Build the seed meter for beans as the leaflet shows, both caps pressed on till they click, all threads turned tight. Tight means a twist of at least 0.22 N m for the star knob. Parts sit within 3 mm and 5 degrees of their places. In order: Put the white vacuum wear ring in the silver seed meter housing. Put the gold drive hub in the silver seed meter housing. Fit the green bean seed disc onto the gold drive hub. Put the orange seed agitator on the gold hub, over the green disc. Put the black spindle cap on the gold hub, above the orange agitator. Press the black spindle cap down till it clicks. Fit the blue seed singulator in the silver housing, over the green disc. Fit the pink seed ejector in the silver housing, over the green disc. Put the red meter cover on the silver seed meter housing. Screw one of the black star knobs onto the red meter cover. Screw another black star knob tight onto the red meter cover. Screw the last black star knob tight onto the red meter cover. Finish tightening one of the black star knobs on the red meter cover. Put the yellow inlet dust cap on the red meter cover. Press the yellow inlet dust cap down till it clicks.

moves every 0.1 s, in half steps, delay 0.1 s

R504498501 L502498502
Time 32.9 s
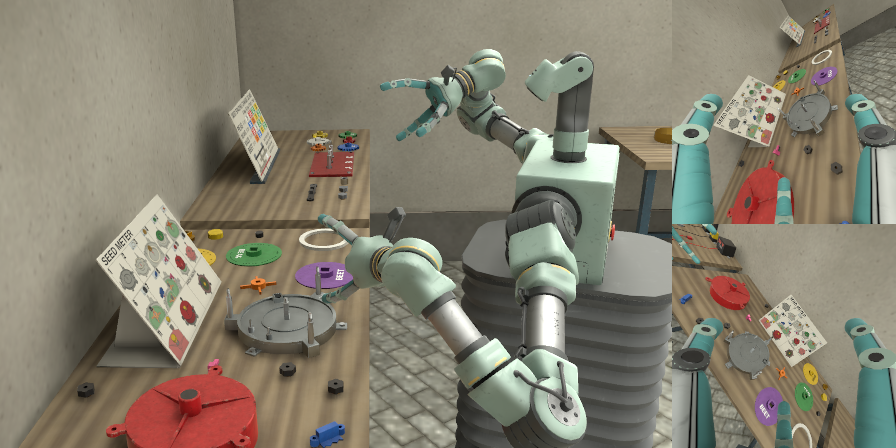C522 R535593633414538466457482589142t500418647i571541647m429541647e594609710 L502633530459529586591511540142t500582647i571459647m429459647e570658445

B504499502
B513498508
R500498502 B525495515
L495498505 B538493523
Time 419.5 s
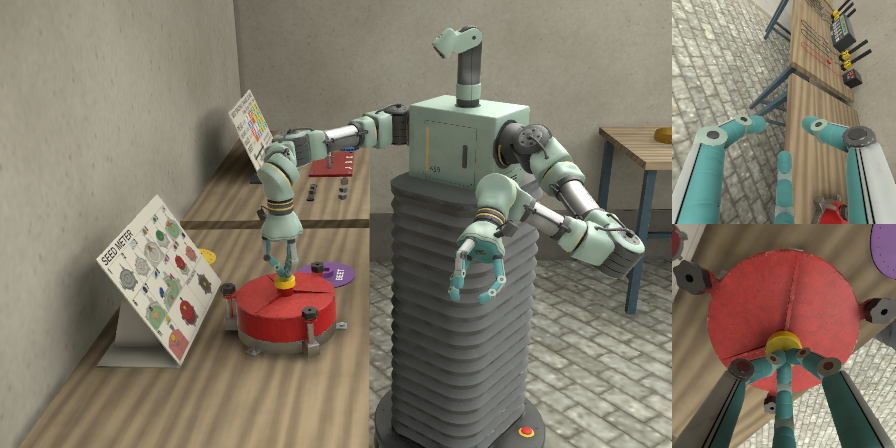C522 R465678612500600500599500512001t500494647i508505648m491505647e467623682 L559658542462558428451421463048t500532647i528484647m472485647e644654580

R500522504t500505498i494496497m504497498
R502526504t500506497i493496496m505497496
R500532504t500505497m505497496
R500540504t500516490i480488486m519489487
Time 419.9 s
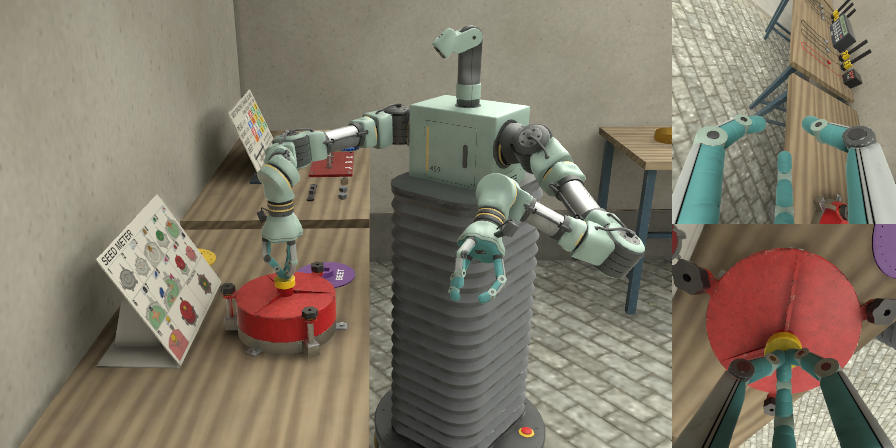C522 R465679612500600500599500512000t500495647i507504647m493505647e467624683 L559657542462558428451421463048t500532647i528484647m472485647e644654580

R500542502t500526482i468481472m531482473
R500542502t500531476i463478463m536479464
hold
hold
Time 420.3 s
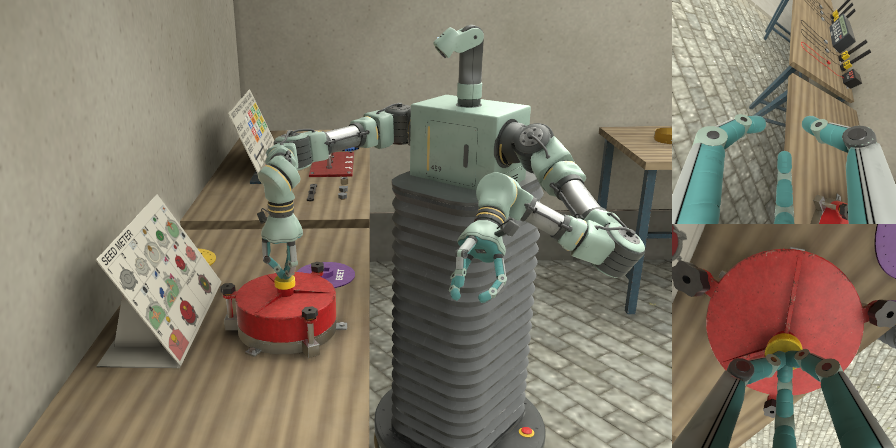C522 R464679612499600499599501512000t500496646i505505646m495505646e468625682 L559657542462558428451421463048t500532647i528484647m472485647e644655580

hold
R504516502
R504496502t500529478i465478465m533479466
R502482502t500516487i477485479m522486479
R504470502t500487499i505501497m495501497
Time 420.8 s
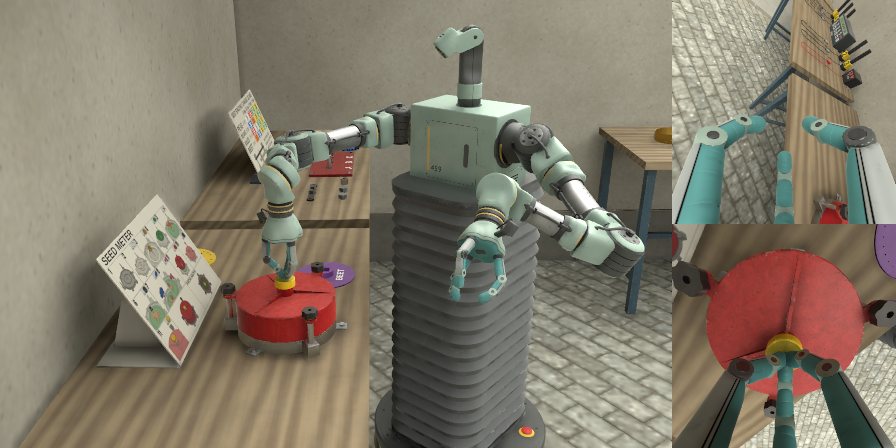C522 R464679612500600500599500512000t500496646i505504646m495505646e468624682 L559658542462558428451421463048t500532647i528484647m472485647e644655580

R504452504t500471501i526514501m474514501
R503438510t500468502i528516502m472516502
R491446527497496508500
R474460549494492515500
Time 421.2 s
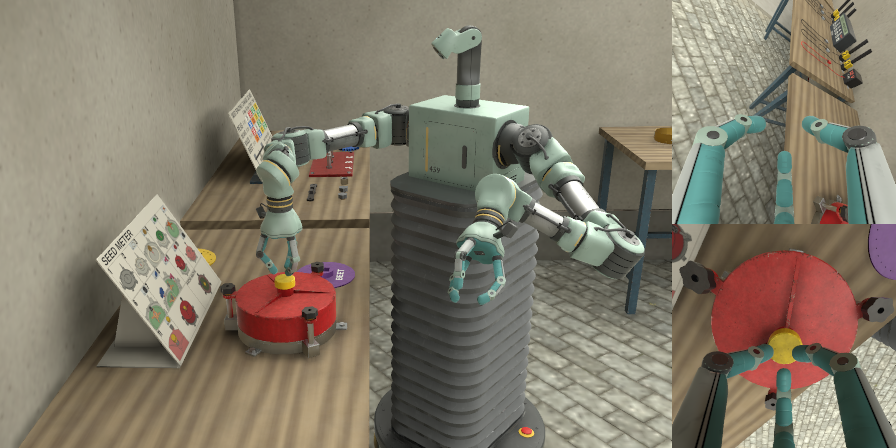C522 R465673612500600500599500512047t500467647i527515647m473516646e467620683 L559658542462558428451421463048t500532647i528484647m472485647e644654580

R455474577491484525500e450484585
R441478598488480533500t500499500e441490610
R433476613488478539500e439494628 Le494504499
R432476621487476541500
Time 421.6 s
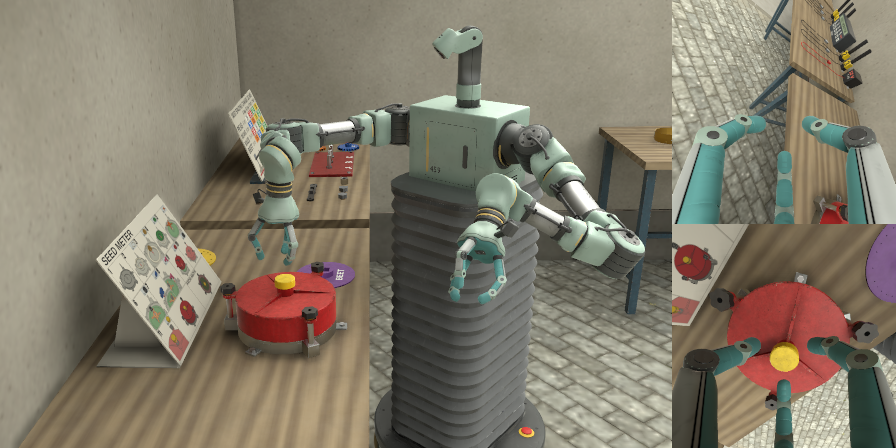C522 R458669622487599495597513519062t500461647i533519647m466519646e459617698 L559658542462558428451421463048t500532647i528484647m472485647e644655579

R432474623489476543500
R432476623491476543500
R432480623493478545500
R430480623493478545500
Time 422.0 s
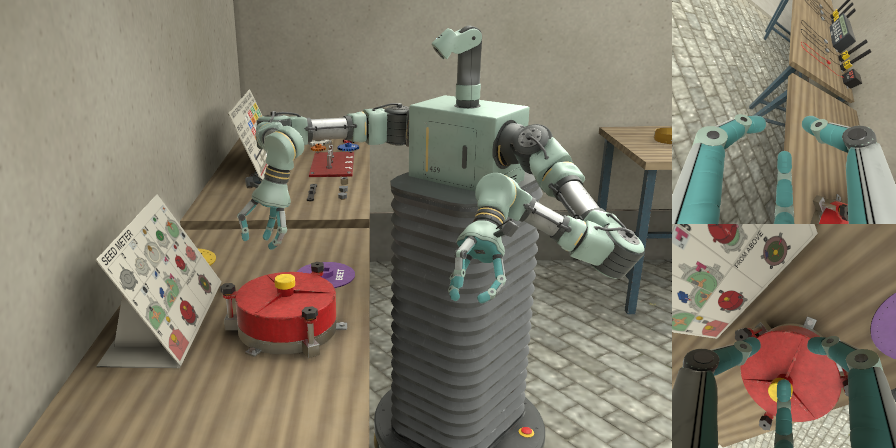C522 R447665640467593487589536529062t500461647i534519647m466519646e452618719 L559657542462558428451421463048t500532647i528484647m472485647e644655580

R430480623495478546500
R430478623495478546500
R430478623497480548500
R430478623497482548500
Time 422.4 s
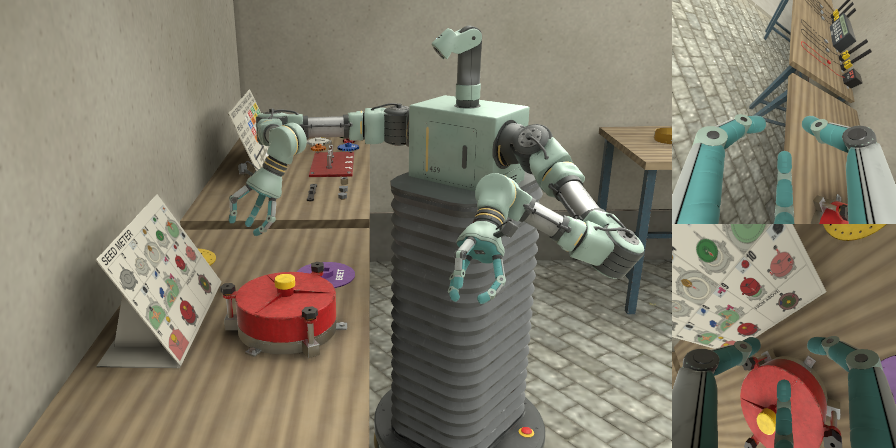C522 R435663658448583479574556537062t500461647i534519647m466519646e451622742 L559658542462558428451421463048t500532647i528484647m472485647e644655580

R430478623499482548500
R432478619499484546500
R439480608501486542500
R449482591502488536500
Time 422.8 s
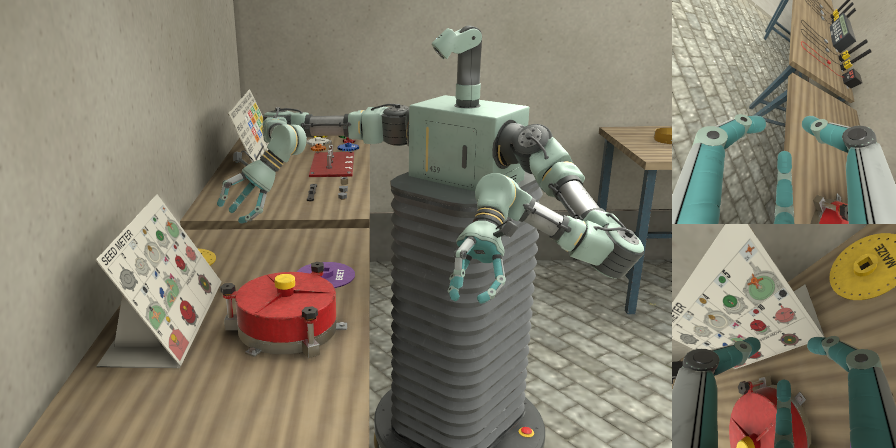C522 R424659675432568472554572542062t500461647i534519647m466519646e455625764 L559658542462558428451421463048t500532647i528484647m472485647e644655580

R467488561501492526500
R482492534
hold
hold
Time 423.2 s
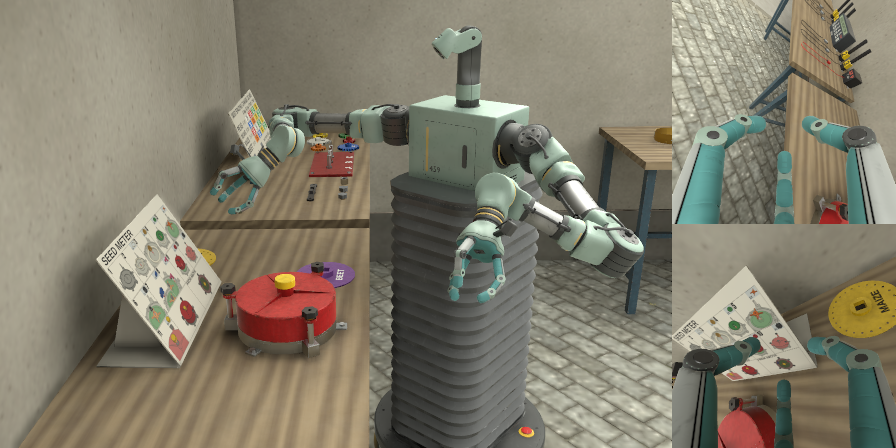C522 R418657685424558469542579545062t500461647i534519647m466519646e459625773 L559657542462558428451421463048t500532647i528484647m472485647e644655580

hold
hold
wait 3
R502496498
hold
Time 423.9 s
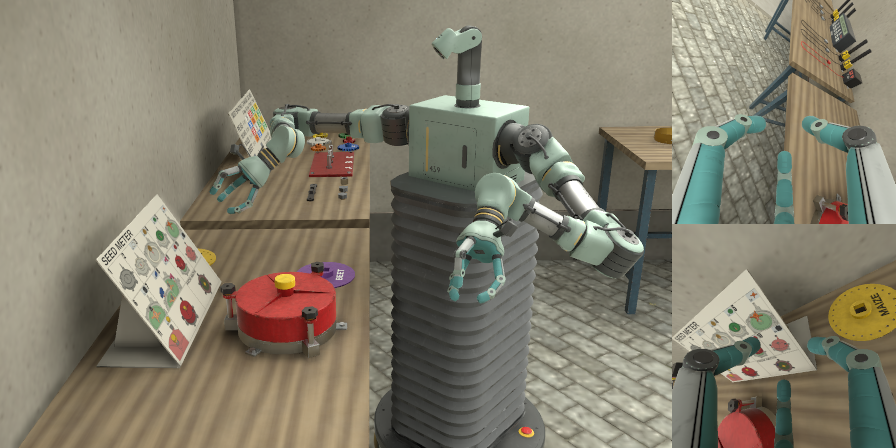C522 R418658685424558469542579545062t500461647i534519647m466519646e459625774 L559657542462558428451421463048t500532647i528484647m472485647e644655579

hold
hold
hold
hold
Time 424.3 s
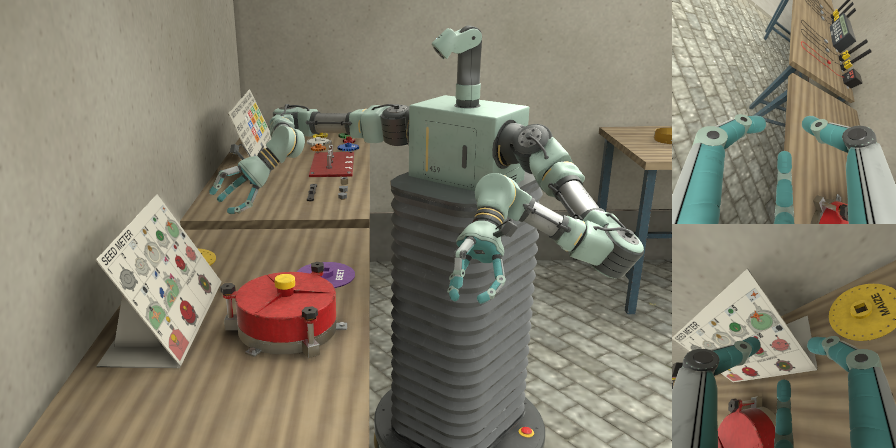C522 R418657685424558469542579545062t500461647i534519647m466519646e459625773 L559658542462558428451421463048t500532647i528484647m472485647e644655580

hold
hold
hold
hold
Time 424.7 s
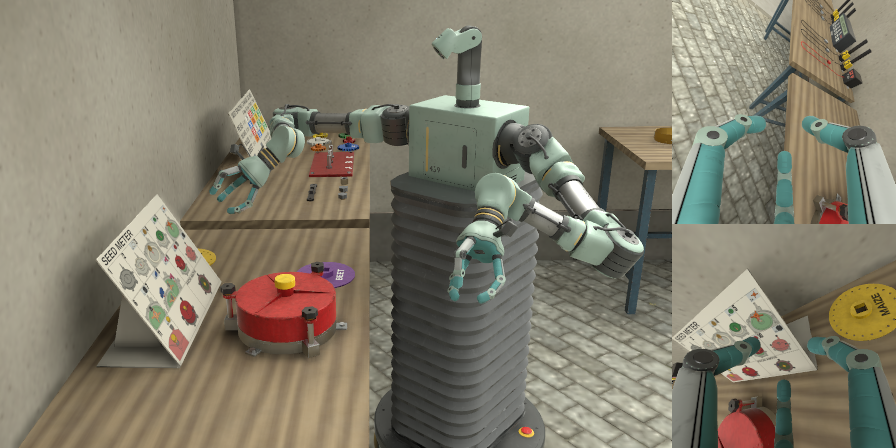C522 R418657685424558469542579545062t500461647i534519647m466519646e459625773 L559658542462558428451421463048t500532647i528484647m472485647e644655580

hold
hold
hold
hold
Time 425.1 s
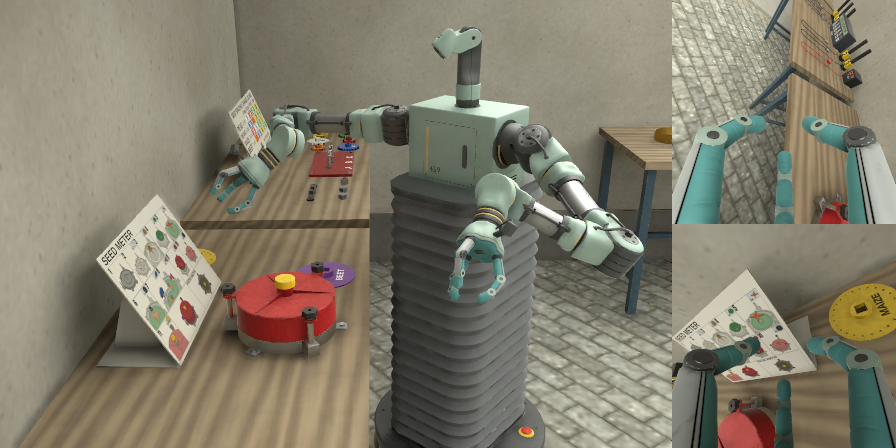C522 R418657685424558469542579545062t500461647i534519647m466519646e459625773 L559658542462558428451421463048t500532647i528484647m472485647e644655580

done
